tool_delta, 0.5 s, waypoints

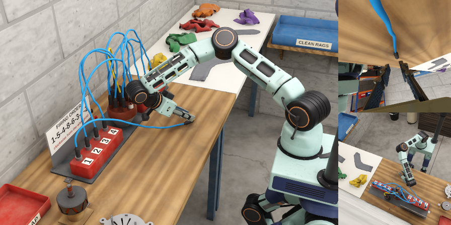R 53 865 1249, 64 65 42, -55 0 83, 33. Base. Camera 924, -1 56 83, 100 2 0

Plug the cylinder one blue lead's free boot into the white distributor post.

R520512526499500500494
